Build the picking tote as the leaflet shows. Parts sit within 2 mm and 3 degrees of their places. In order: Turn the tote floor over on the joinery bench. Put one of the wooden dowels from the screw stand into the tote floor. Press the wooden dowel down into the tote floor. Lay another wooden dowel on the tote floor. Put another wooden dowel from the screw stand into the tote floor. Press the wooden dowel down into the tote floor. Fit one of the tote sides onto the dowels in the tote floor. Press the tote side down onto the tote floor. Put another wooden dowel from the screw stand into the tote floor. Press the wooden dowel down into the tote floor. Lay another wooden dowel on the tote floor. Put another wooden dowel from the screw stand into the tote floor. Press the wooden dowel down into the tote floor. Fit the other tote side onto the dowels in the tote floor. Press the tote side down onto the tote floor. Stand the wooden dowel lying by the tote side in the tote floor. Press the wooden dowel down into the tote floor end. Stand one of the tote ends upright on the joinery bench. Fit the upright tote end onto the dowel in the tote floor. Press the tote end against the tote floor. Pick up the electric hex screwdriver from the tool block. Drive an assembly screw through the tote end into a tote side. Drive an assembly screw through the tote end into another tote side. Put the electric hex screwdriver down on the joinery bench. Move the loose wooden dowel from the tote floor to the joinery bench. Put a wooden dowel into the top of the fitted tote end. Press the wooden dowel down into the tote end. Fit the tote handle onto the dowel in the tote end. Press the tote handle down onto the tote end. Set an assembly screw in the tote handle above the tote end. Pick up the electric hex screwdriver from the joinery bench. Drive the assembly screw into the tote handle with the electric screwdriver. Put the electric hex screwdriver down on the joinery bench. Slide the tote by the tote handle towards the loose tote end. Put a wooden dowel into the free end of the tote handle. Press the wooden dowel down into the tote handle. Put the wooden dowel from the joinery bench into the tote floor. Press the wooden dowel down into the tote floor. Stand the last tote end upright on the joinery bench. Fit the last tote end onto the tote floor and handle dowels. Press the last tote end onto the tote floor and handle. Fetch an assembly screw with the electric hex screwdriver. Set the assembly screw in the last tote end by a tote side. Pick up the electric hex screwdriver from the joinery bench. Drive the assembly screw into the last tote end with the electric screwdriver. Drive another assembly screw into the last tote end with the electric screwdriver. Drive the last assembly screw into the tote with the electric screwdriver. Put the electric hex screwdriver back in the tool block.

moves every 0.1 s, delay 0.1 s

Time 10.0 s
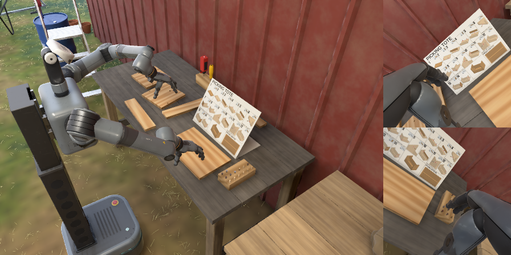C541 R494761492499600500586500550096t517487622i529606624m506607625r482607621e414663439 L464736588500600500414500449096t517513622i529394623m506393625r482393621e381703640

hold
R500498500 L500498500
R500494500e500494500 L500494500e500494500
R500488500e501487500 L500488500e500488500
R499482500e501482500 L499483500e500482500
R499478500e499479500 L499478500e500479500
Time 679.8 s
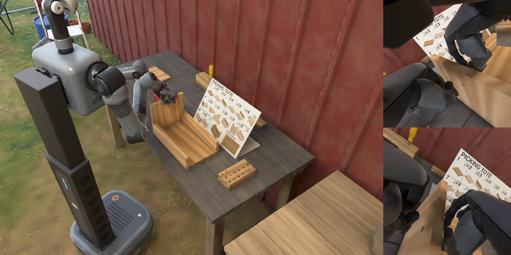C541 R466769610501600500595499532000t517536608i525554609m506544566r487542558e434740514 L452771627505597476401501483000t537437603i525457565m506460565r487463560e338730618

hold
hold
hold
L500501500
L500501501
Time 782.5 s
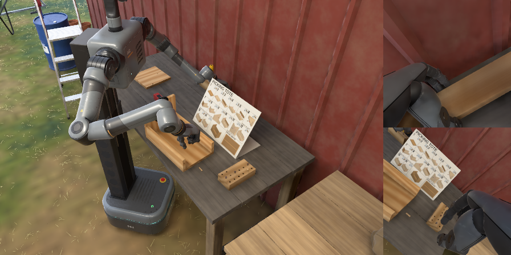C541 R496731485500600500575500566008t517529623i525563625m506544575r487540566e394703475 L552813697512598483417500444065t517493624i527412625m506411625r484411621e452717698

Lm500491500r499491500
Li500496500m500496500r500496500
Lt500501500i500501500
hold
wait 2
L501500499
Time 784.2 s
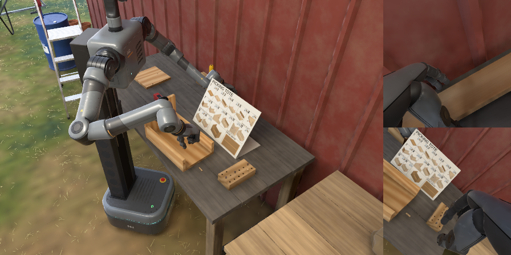C541 R496731485500600500575500566008t517529623i525563625m506544575r487540566e394703475 L563812680512598482417500444084t517504624i528403625m506403625r483403621e460720690

hold
hold
hold
hold
L502503500500499500500
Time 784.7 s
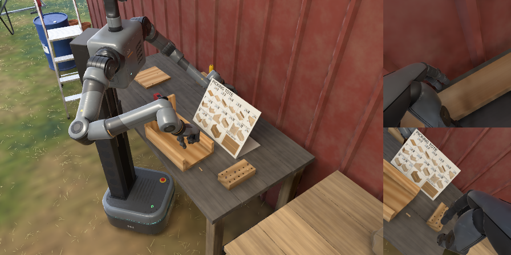C541 R495730485500600500575500566008t517529623i525563625m506544575r487540566e394703475 L563812680512598482417500444084t517504624i528403625m506403625r483403621e460721689

L503506499t500499500i500502500m500502500r500502500
L502504498500499500500t500496500i500504500m500505500r500504500
Lr500504500
Lt500497500i500504500m500505500r500504500
Lt500497500i500504500m500505500r500504500
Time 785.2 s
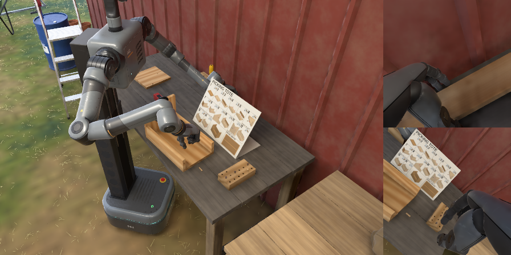C541 R496731485500600500575500566008t517529623i525563625m506544575r487540566e394703475 L564814680512598483418500443077t517500624i528407625m506407625r483406621e461722687

Lt500497500i500504500m500505500r500505500
Lt500497500i500504500m500505500r500505500
Lt500497500i500504500m500505500r500505500
Li500504500m500505500r500505500
Lt500497500i500504500m500499500r500505500
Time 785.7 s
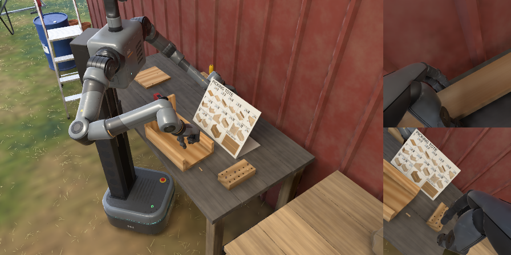C541 R496731485500600500575500566008t517529623i525563625m506544575r487540566e394703475 L564814680512598483418500443066t517496624i527413625m506414625r484413621e461722687

Li500504500m500498500r500505500
Lt500497500i500504500r500505500
Lt500492500i500504500m500504500
Lt502468496i499516498m500511498r500504500
Lt504449486i498528494m500517496r500507499
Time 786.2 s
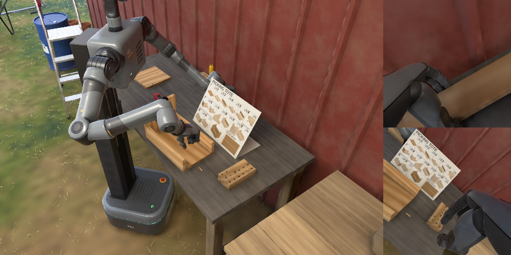C541 R495731485500600500575500566008t517529623i525563625m506544575r487540566e394703475 L564814680512598483418500443061t517493624i527417625m506415625r484417621e461722687

Lt505444481i497532492m500516496r501509499
Lt506443479i497534491m500519496
hold
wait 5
L500495501
L500488501
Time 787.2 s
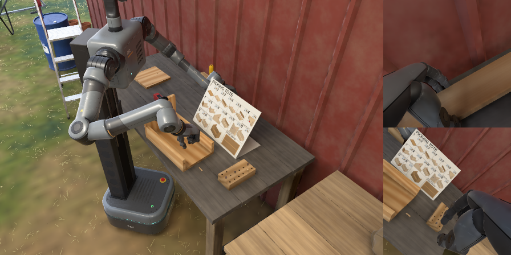C541 R495731485500600500575500566008t517529623i525563625m506544575r487540566e394703475 L564814680512598483418500443057t516491624i527417625m506417624r484417621e461722687

L500482501e498489514
L499478500e498487516
L498473502e496485518
L498470502e495484519
L499480501
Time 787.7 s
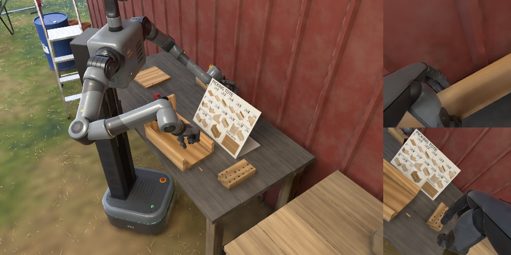C541 R496731485500600500575500566008t517529623i525563625m506544575r487540566e394703475 L563802681512598483418500443057t516491624i527417625m506417624r484417621e459716694

hold
L500499500
hold
L500495500
L499477501
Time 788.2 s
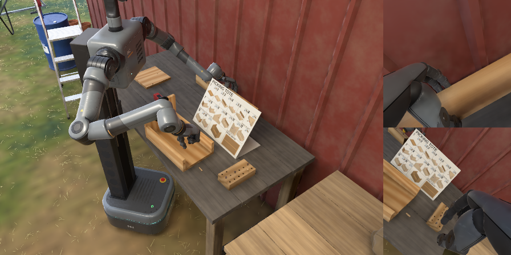C541 R496731485500600500575500566008t517529623i525563625m506544575r487540566e394703475 L563799681512598483418500443057t516491624i527417625m506417624r484417621e459713698

L499457502
L499447502
L499445501e498466522
L499445501e499464520
L500446501499500500500e499465516
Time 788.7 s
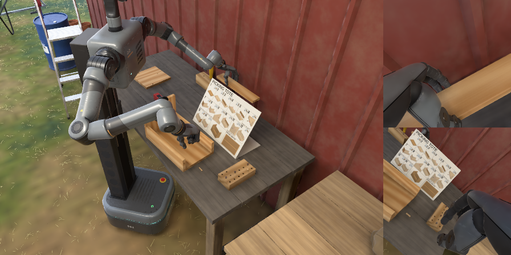C541 R495731485500600500575500566008t517529623i525563625m506544575r487540566e394703475 L563775681513598483418501443057t516491624i527417625m506417624r484417621e457701707

L499446502e498465514
L498447501e498464512
L496451497500501500500e499466509
L492456491500502500500e495467508
L485466482499504500500e495470506
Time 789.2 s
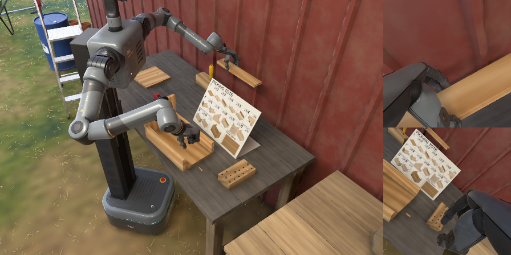C541 R496731486500600500575500566008t517529623i525563625m506544575r487540566e394703475 L561747681512598483417501444057t516491624i527417625m506417624r484417621e455682714

L480474474499507500500
L476480469500508500500
L473484465500508500500
L472486463499509500500
L474487466499509500500
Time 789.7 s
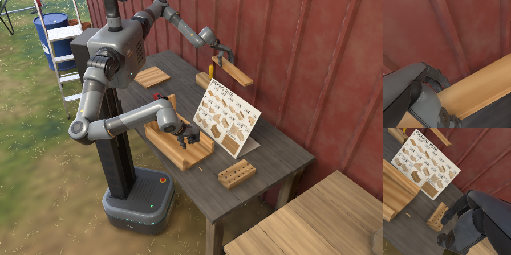C541 R496731485500600500575500566008t517529623i525563625m506544575r487540566e394703475 L549735664510598481411500455057t516491624i527417625m506417624r484417621e452668716

L484491479
hold
L500500500t508444479r500509499
hold
hold
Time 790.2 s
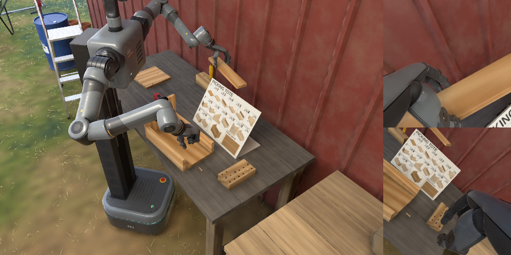C541 R496731485500600500575500566008t517529623i525563625m506544575r487540566e394703475 L543733657509598480408500461057t517491624i527417625m506417624r484418621e450664717

L500499500
L500499500500501500500 B499500503
L500499500 B493500510
B485500523
L497498501 B477499540
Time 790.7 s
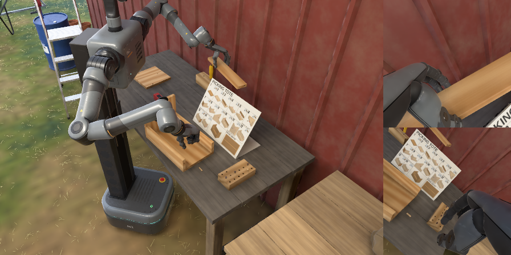C541 R495731486499600500575500566008t517529623i525563625m506544575r487540566e393703476 L542733658508598481408500461057t518491624i527417625m506418624r484418621e449664717

R496497503 B470498557
L495498503499499499500 B463497569
R499498503 L497499503 B458496576
Lt505444479r500509499 B453495582
B449494585
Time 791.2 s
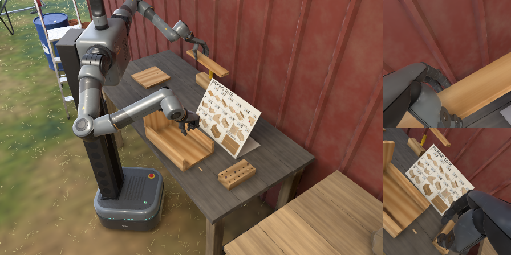C541 R495730510500600500561500579008t517529623i525563625m506544575r487540566e396703479 L508733688512598482417500444057t518491624i527417625m506418624r484418621e411663726

B446493586
B445493585
L498498499 B445493581
B446493577
B450494571
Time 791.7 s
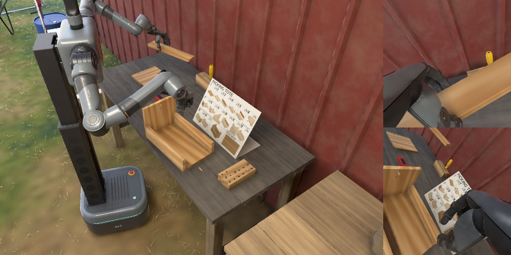C541 R488730547500600500533500594008t517529623i525563625m506544575r487540566e404703487 L445733720517598487439500421057t518491624i527417625m506418624r484418621e342663727

R501501498 B453494563
B458495555
L502499498 B464496547
R501501499 L502499499 B471496535
R502501499 B478497526
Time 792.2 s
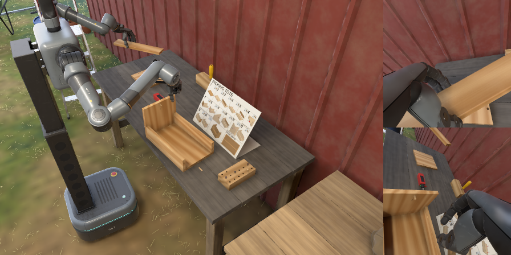C541 R474730572500600500510500599008t517529623i525563625m506544575r487540566e407703495 L392732730520598491459500409057t518491624i527417625m506418624r484418621e287663712

L504501500 B486497515
R503502499 L505500499 B494497504
R503502499 Lt504444479r500509499
hold
hold
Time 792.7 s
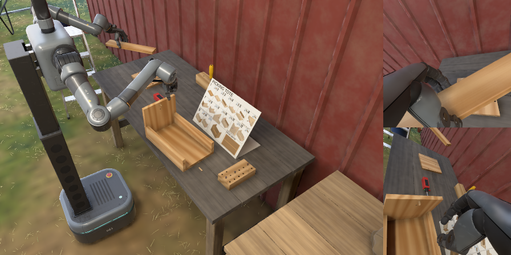C541 R470731574500600500507500600008t517529623i525563625m506544575r487540566e406703495 L383733729520598492463500407057t517491624i527418625m506418624r484418621e275664706

hold
hold
hold
hold
hold
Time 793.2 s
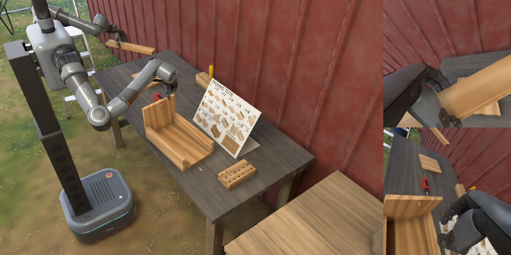C541 R470730575500600500506500600008t517529623i525563625m506544575r487540566e406703496 L382733730520598492463500407057t516491624i527418625m506417624r484418621e275664706

hold
B500500500
Rt500498501i500505502m500500503r500500501
Rt499486503i502517503m500503518r500499510
Rt499471502i503532501m500523540r500508535 Lt508443479r500509499
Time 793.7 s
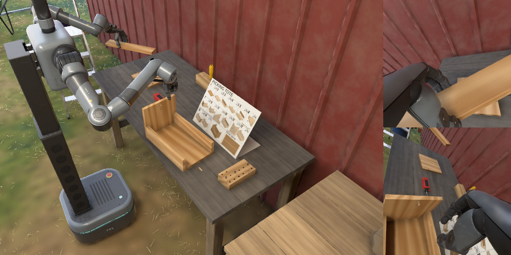C541 R470730575500600500506500600011t517528624i525566626m506543577r487540567e406703496 L382733730520598492463500407057t516491624i527418625m506417624r484418621e274664706

Rt500465498i503535497m500545543r498533551
Rt501472496i503525496m500553530r496559542
Rm500538511r496553519
Rm500523501
Rr499516498
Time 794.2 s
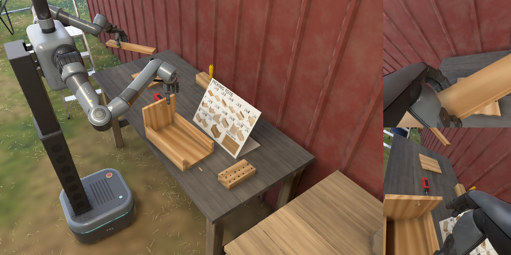C541 R470731575500600500506500600096t517489622i529604624m506600626r483596623e406703496 L382733730520598492463500407057t517491624i527418625m506418624r484418621e275664706

Rt500499500
hold
hold
hold
L508500485505503495500
R499498502500501500500t500503501i500498501m500497500r500497500 L516501471510507491500
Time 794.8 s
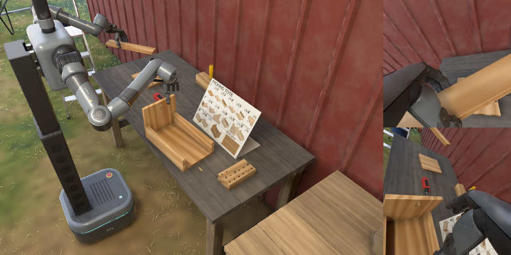C541 R470731575500600500506500600096t517487622i529604624m506607625r482607621e406703496 L382733730520598492463500407057t517491624i527418625m506418624r484418621e275664706

R495487514499507501500t500508502i499492501m500492500r501492500 L520501464512508489500
R490475527498513503500t500511502i499489501m500489500r501489500 L520501464512508489500
R488469533497516503500t500511501i499489500m500489500r501489500 L520502465512508489500
R488469534497517503500t500512500i499491499m500489500r501489500 L520502466512509489500e506539494
R488471533497517503500t500510500i499491500m500489500r501489500 L519501466511509489500e508536492
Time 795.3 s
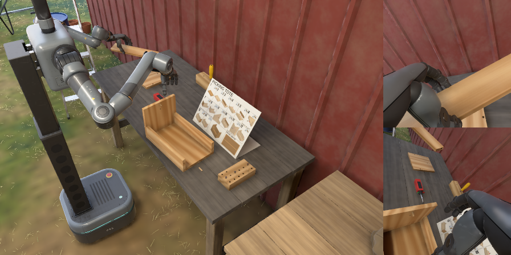C541 R467722585496600497522504597080t517498624i528592625m506596625r483595621e411700498 L393734713537592509453527416057t517491624i527418625m506418624r484418621e275685704

R489475533498517504500t500510500i499490500m500488500r501489500 L519501465511509489500e509535490
R489481532498517504500t500511500i500496500m500489500r501490500 L520502465512508489500e511534490
R489487532498517503500i500496500m500495500r500496500 L520502466512508489500
R488494533498517503500t500502500i500497500m500497500r500497500 L519502467511509489500
R488500534498517503500t500498500i500500499 L519502466511509489500
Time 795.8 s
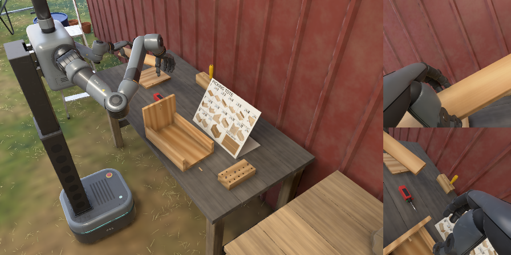C541 R460710602488599493551512585050t517514624i527581625m506580625r484580621e424694507 L404734695556580522450554433057t517491624i527418625m506418624r484418621e281704699

R488507533498516503500t500508499i500495499m500495499 L519502467512508489500e516523490
R488513533498516504500t500501500i500498500m500499500 L519502467512508489500e518519492
R489518533498517504500t500507499i500495500m500498499 L519502466511509489500e519517493
R489520532497517503500t500498500i500501500m500502500 L519502467511509489500e520516493
R488521532497516503500m500501500 L519502467512509489500e523514494
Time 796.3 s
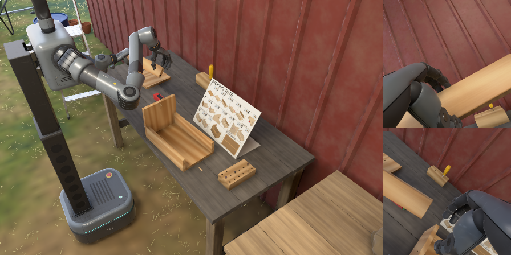C541 R453714621480598493574520564043t517518624i526577625m506577625r485579621e432696524 L416735676574561528454577456057t517491624i527418625m506418624r484418621e290717694

R489520530498515503500 L519502467512508489500e525512494
R493512519499509502500 L519502468511508489500e527510495
R497504506500503500500 L519502468511509489500
L519502467512509490500
L518502469511508491500
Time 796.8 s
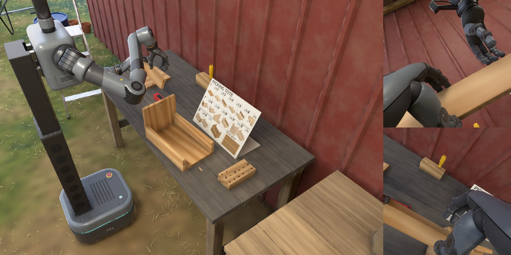C541 R449722633475597494585525546045t517516624i526578624m506578624r485579621e435700538 L427736659589538527466592482057t517491624i527418625m506418624r484418621e305724690

L511501481506505494500
R500499500
L499499501
hold
Lm500518496r500508499
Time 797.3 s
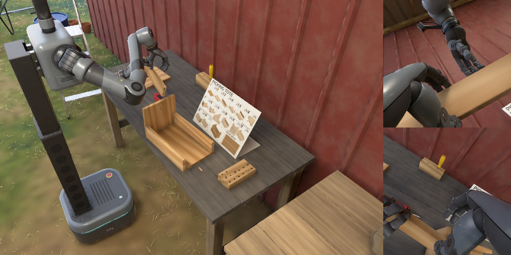C541 R449722633475597494585525546045t517516624i526578624m506578624r485579621e435700538 L433737650593527524474596494057t517491624i527418625m506418624r484418621e313726689

Lr500508499
R499505499 Lr500508499
R495513498499501500500 Lr500508499
R493519497 Lr500508499
R493519498 Lr499508499
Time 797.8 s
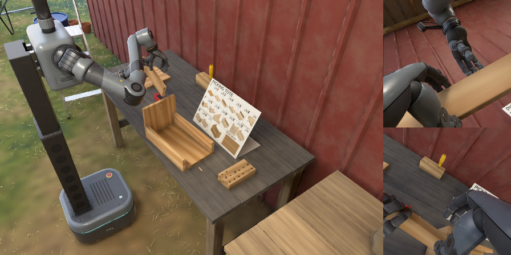C541 R448725632475597494585525546045t517516624i526578624m506578624r485579621e434701537 L433737650593527524473596494057t517491624i527418625m506418624r484418621e312726689

R494519498 Lr499508499
R495518499 Lr499508500
R497513499 Lr499508500
R498506500 Lr499508499
Lt508443479r499509499
